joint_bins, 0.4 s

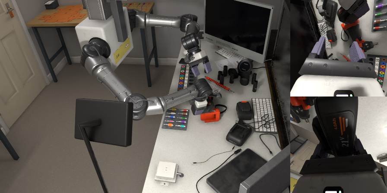R joints 64 31 -68 79 87 -93 8, 564 -157 144, -23 26 -94, 54 -77 -34, 63. L joints 81 19 -79 100 58 -73 153, 570 -39 289, 47 -34 -82, -81 20 -55, 69. Torso joints 411. Base. Camera 816 -1203 1091, -36 70 -62, 92 37 -12

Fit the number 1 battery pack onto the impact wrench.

136 131 110 140 91 136 167 136 126 120 138 103 147 110 156 186 129 128 128 128
